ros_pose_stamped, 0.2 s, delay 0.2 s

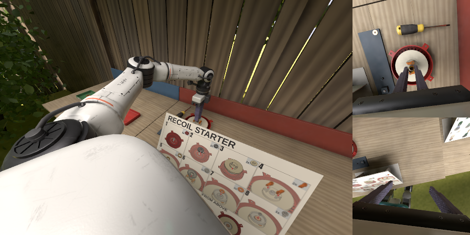R 418 -138 364, 0 0 -100, 0 -100 0, 128. L 548 438 73, -2 1 -100, 95 32 -2, 21. Base. Head 54 39. Camera 120 69 522, 45 63 -63, 81 -59 0
right_pose: {position: {x: 0.4183, y: -0.1383, z: 0.3635}, orientation: {x: -1.000, y: 0.000, z: 0.000, w: 0.000}}
right_gripper: {position: 0.1280}
left_pose: {position: {x: 0.5484, y: 0.4381, z: 0.0726}, orientation: {x: -0.582, y: -0.813, z: 0.004, w: 0.012}}
left_gripper: {position: 0.0213}
base: {forward: 0.0000, left: 0.0000, turn_left: 0.000}
head: {pan: 0.944, tilt: 0.685}

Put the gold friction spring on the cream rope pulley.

left_pose: {position: {x: 0.5496, y: 0.4382, z: 0.0642}, orientation: {x: -0.582, y: -0.813, z: 0.004, w: 0.012}}
left_gripper: {position: 0.0190}
base: {forward: -0.0002, left: 0.0000, turn_left: 0.000}
